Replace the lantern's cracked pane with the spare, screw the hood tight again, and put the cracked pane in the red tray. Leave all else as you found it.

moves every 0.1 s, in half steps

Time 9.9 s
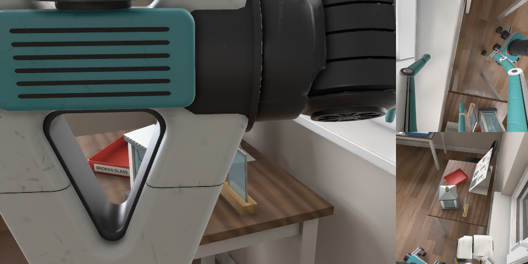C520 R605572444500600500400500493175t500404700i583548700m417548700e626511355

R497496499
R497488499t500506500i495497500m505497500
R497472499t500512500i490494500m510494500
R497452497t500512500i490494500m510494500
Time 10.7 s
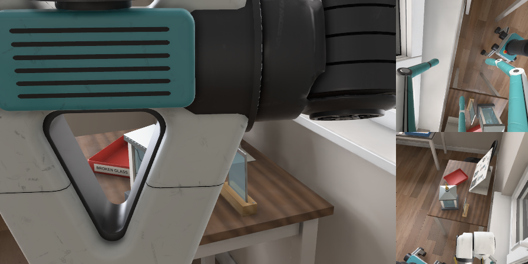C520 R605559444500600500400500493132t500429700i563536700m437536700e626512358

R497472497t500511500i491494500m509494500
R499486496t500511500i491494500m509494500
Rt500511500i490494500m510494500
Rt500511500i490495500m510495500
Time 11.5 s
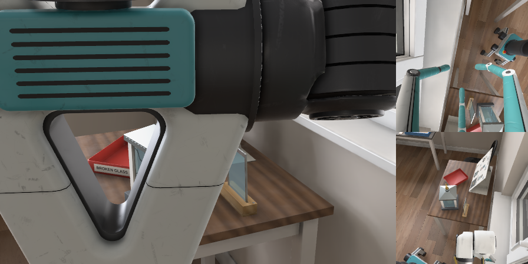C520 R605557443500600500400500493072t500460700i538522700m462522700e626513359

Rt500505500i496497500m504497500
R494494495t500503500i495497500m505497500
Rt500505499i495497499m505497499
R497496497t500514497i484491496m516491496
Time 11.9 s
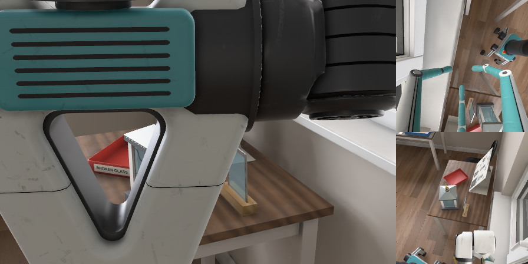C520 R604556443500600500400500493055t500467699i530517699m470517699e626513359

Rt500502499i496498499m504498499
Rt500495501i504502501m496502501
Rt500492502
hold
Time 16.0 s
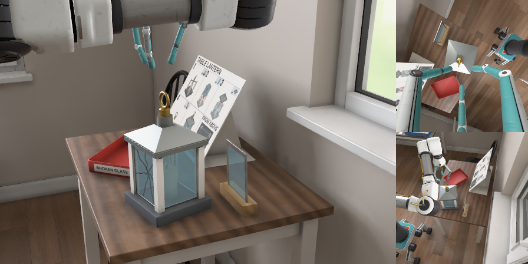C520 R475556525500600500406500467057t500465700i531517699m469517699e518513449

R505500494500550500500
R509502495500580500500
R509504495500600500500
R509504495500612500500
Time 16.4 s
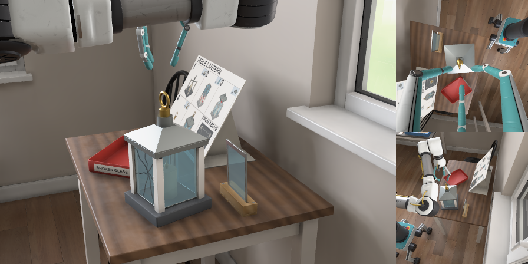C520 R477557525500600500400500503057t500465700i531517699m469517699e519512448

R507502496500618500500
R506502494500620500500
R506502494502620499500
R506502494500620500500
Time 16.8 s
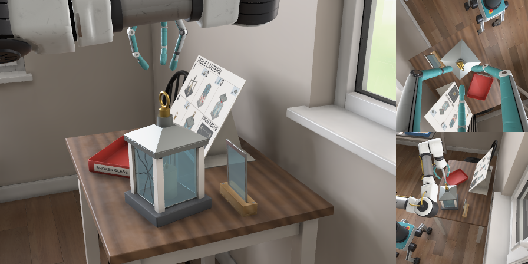C520 R478558524500600500424500565057t500465700i531517699m469517699e519511446

R507502496500620500500
R507502496500620500500
R505502496500622500500e502498493
R505502494500622500500
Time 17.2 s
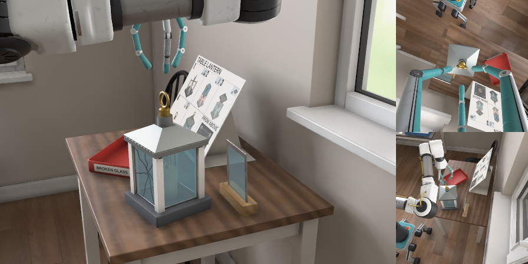C520 R480559524500600500474500597057t500465700i531517699m469517699e520510445

R505502494500620500500
R505502496500620500500
R505504496500620500500
R505504496500622500500
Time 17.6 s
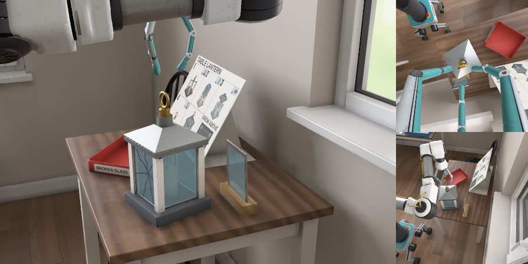C520 R481560524500600500549500587057t500465700i531517699m469517699e520509444

R505504494500622500500
R505504494500620500500e502500493
R503506495500620500500
R501508497500620500500
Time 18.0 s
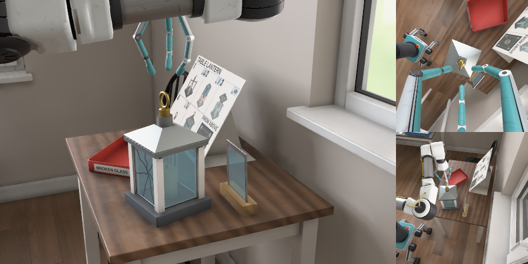C520 R482561523499600500593501536057t500465700i531517699m469517699e520509442

R501510497499618498500
R501508496499608498500
R501508496501592497500
R499508496502564499500
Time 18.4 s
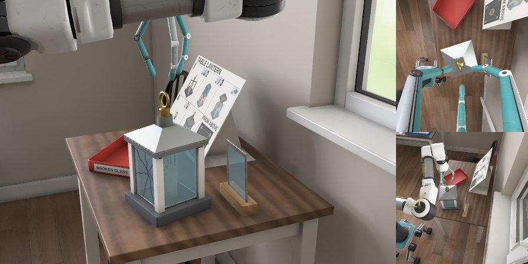C520 R482563523500600499597500475057t500465700i531517699m469517699e520508442

R499510496502538499500
R499508498
R499506498
hold
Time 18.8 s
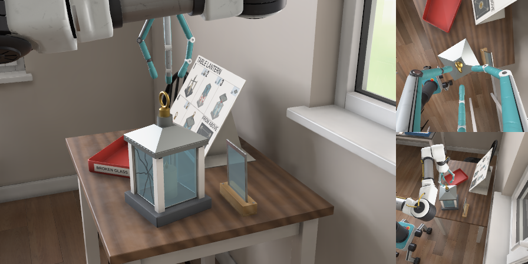C520 R482565523500600500591500459057t500465700i531517699m469517699e520507441

hold
R497498497
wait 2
R487512500500498500500
R478526505500496500500
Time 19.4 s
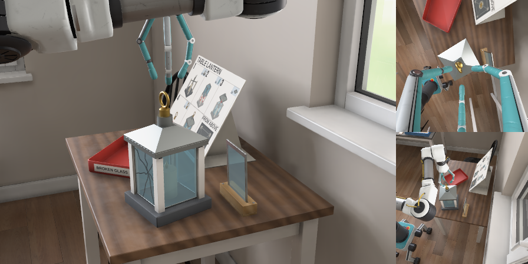C520 R482565523500600500591500459057t500465700i531517699m469517699e520507441

R478542505500494500500
R484550503
R493556498
R497558497
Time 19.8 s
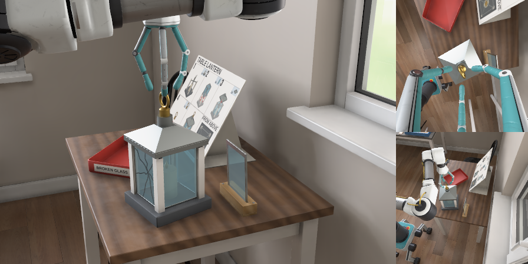C520 R479574524500600500592500462057t500465700i531517699m469517699e520508442

R499558496
R499554498
R497544497
R497532497
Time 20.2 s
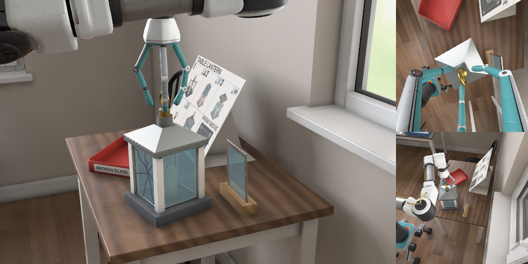C520 R479583524500600500592500462057t500465700i531517699m469517699e520508442

R497520497
hold
hold
hold
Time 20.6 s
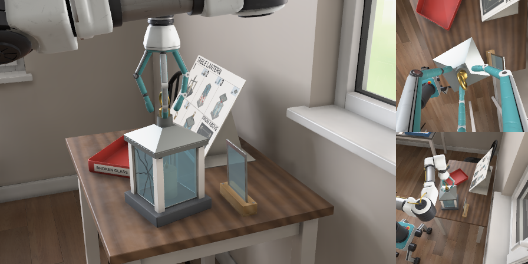C520 R479586524500600500592500462057t500465700i531517699m469517699e520508442

hold
Rt500506500i495498500m505498500
Rt500512500i490495500m510495500
Rt500513500i490494500m510494500
Rt500513500i490494500m510494500
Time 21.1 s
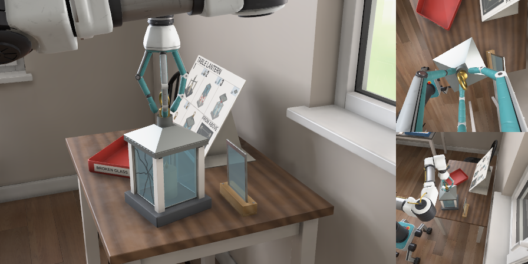C520 R479586524500600500592500462036t500476700i522513699m478513699e520508442

Rt500506500i492495500m508495500
Rt500504500i496498500m504498500
Ri499500500
Rt500509497i491495496m509495496
Rt500516494i482490492m518490492
Rt500519493i477487490m523487490
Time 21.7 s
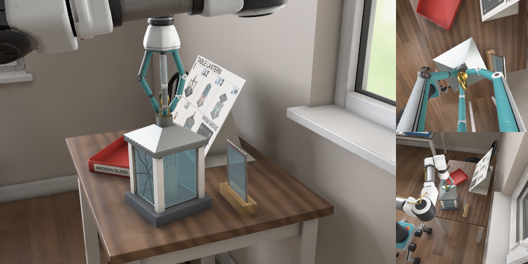C520 R479586524500600500592500462020t500486699i515508698m485509699e520508442

R499498498500478500500m523486490
R499496496500436500500
R499496496500398500500
R499496496500374500500m524488490
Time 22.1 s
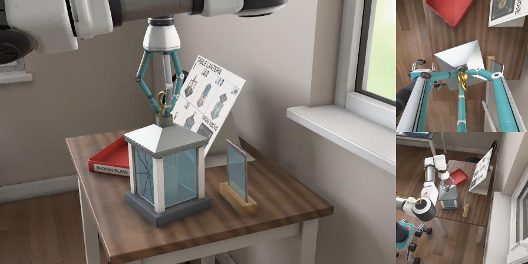C520 R479586524500600500599500488018t500486699i513508698m484508699e520507442

R499496496500366500500e500504500
R499496498500364500500
R499496498500364500500
R499496498500364500500
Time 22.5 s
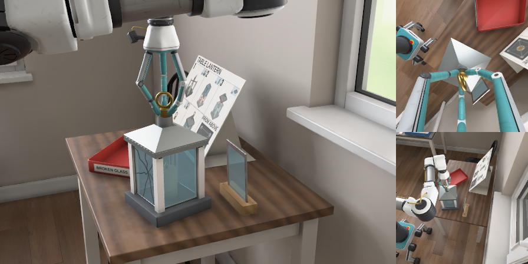C520 R479586524500600500580500560018t500486699i513508698m484508699e520508442

R499496498500362500500
R500496500500362500500
R500496500500362500500i480488492m525489490
R500496500500364500500e502508499
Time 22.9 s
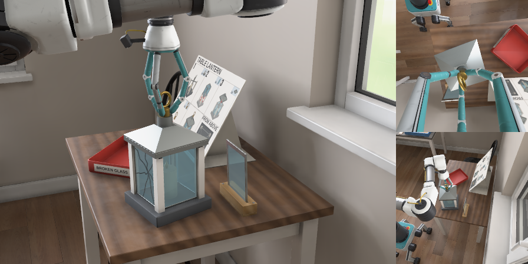C520 R479586524500600499524501597018t500486699i513508698m484508699e520508442

R498496501501364502500
R499496503501364502500
R499496503503362501500
R496496501502362499500
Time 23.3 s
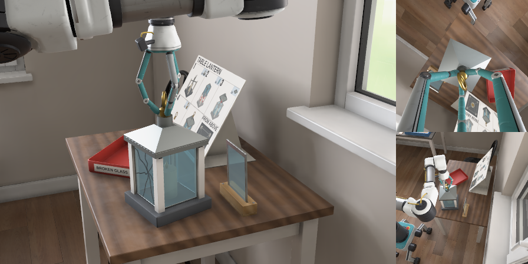C520 R480586524500600499441500581018t500486699i514507698m485508698e520508442

R496496501502362499500
R496496501500364500500
R494496502500364500500
R494496502500362500500
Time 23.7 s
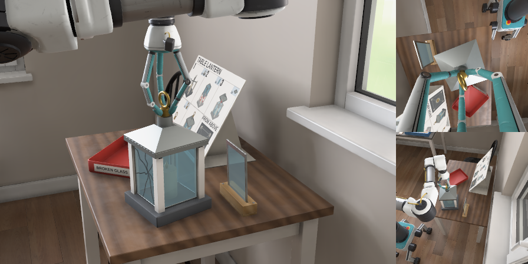C520 R480586524500600500403500526018t500486699i514507698m485508698e520508442

R494496502501362502500
R494496500501362502500e501506497
R494496500501364502500
R493496498502362499500
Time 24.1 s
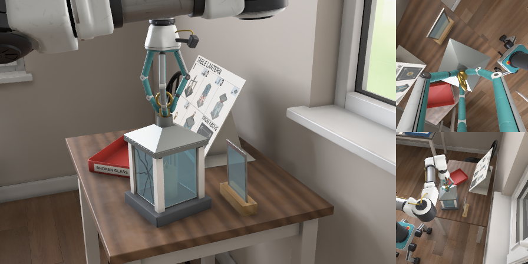C520 R480586524500600499418500442018t500486699i514507699m485508698e520509442

R493496498502362499500i478490491
R493496498502362499500
R493496498500364500500
R495496497500364500500
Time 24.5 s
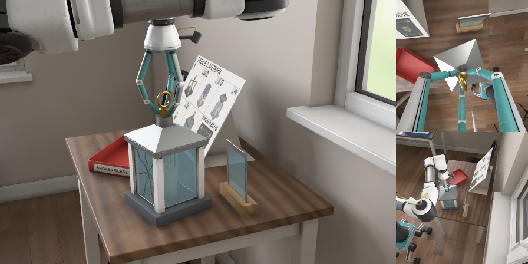C520 R480586524500600500482500402018t500486699i514508698m485509699e520509442

R494496495500386500500
R494496495500426500500
hold
hold
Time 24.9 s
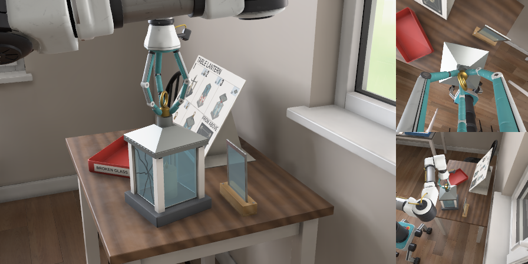C520 R480586525500600500531500405018t500486699i514508698m485509699e520508442

hold
hold
Rt500513495i483491493m518491493
R496496495501504502500t500504498i494497498m506497498
R496496495501512502500t500499500i501500500m499500500
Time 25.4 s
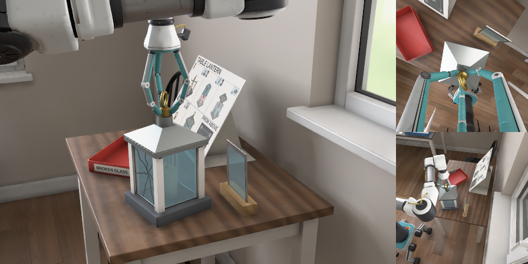C520 R480586524500600500533500406020t500485698i515508699m485509699e520508442

R497496497500526500500t500499500i501501500m499501500
R497498497500558500500t500499500i501501500m499501500
R497498497500590500500t500499500i501502500m498501500e500504500
R497498497500618500500t500494500i503503500m496502500
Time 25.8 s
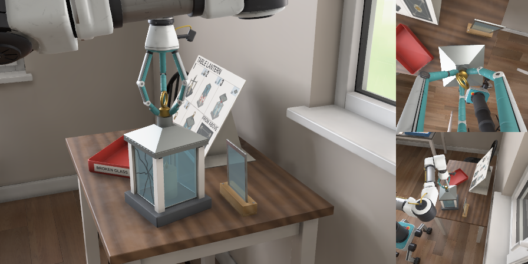C520 R479586524500600500499500400026t500483699i518510699m483510699e520508442

R497496497500634500500i504503500
R497498499500642500500t500495500i502501500
R499498498500644500500t500498501m499500501
R499498498500646500500
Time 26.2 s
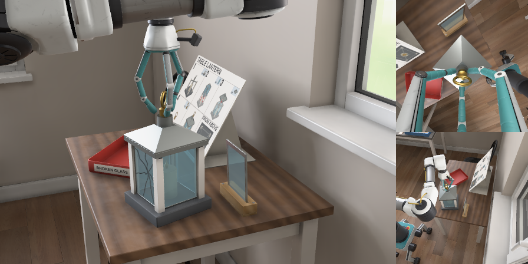C520 R479586524500600500428500431034t500476699i520512699m479512699e520508442

R499498498500646500500e501506502
R497498497500646500500
R497498499500646500500i500500501
R499498496500646500500
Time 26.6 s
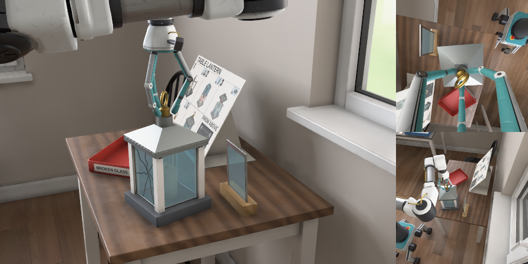C520 R479586524500600500400500507034t500476700i520512700m479512700e520509442

R499498496500646500500
R499496496500646500500
R499496498500646500500
R497498499500648500500
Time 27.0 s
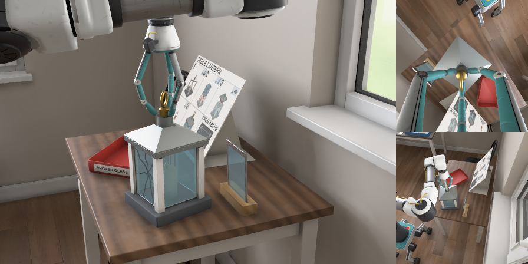C520 R479586524500600500438500578034t500476700i520512700m479512700e520508442

R497498499500648500500
R497498497500646500500
R499498496500646500500e501506497
R499498496500646500500
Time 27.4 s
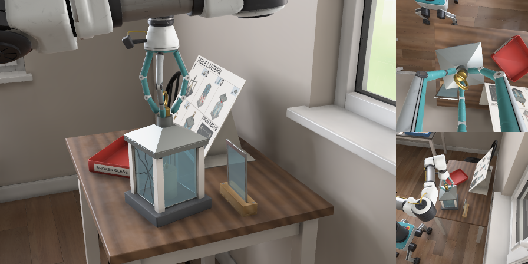C520 R479586524500600500506500600034t500476700i520512700m479512700e520508442

R499498498500646500500
R499498498500646500500
R497496499500646500500
R497496497502648499500
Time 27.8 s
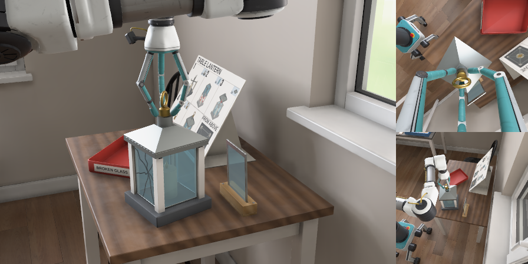C520 R479586524500600500584501554034t500476700i520512700m479512700e520508442

R499498496502648499500
R499498496500646500500
R499498498500638500500
R497496499500600500500
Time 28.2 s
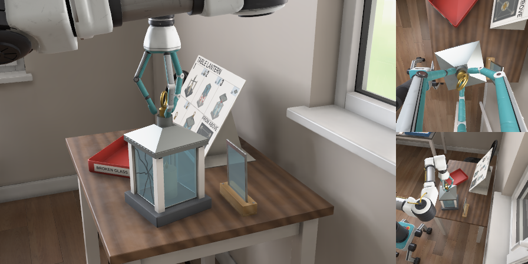C520 R479586524500600500597500477034t500476700i520512700m479512700e520507442

R497498497500556500500
hold
R499498496
hold
hold
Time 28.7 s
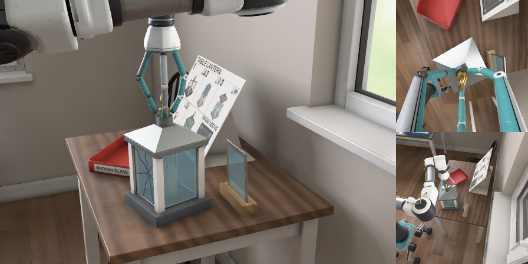C520 R479587524500600500592500461034t500476700i520512700m479512700e520507442

Rt500506500i495497500m505497500
hold
R497496497500498500500t500506500i495497500m505497500
R497496499500494500500t500503499i496498499m504498499
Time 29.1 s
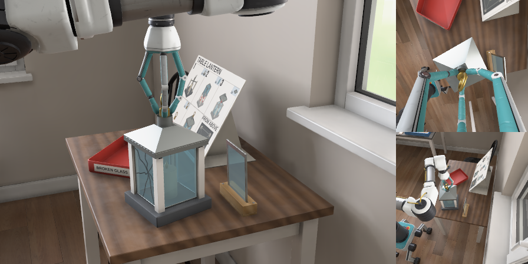C520 R479587524500600500592500462023t500483700i516509700m484509700e520507442

R497496499500484500500t500508497i489494496m511494496
R497496499500470500500t500513495i482490492m518490492
R499496496500444500500t500515495i479488491m522488491
R499496496502416499500t500516494i478486490m524487490e501506497
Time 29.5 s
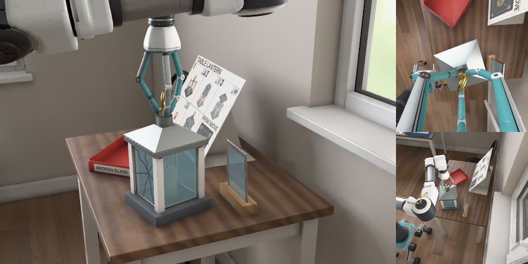C520 R479587524500600500598500482019t500485698i513508699m484508699e520507442

R499496496502390499500t500516494m525487489
R499496496502370499500m525488489
R499496498500360500500
R499494498500356500500
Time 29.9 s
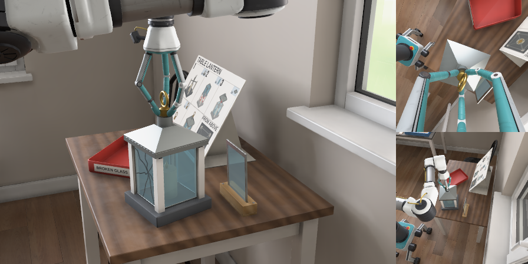C520 R479587524500600500591500542018t500485698i513507699m485507699e520508442

R499494498500354500500
R499494498500354500500
R497494499500352500500
R498496501500352500500
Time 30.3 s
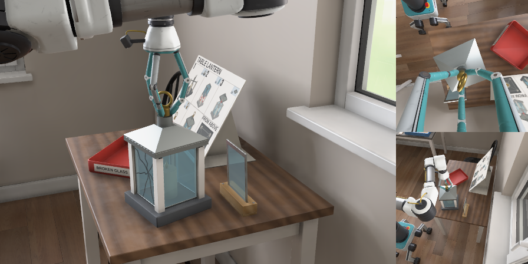C520 R479587524500600499520501598018t500485698i513507699m485507699e520508442

R498494501502352499500e500504500
R498494501502354499500
R498494501502354499500
R498494501500354500500
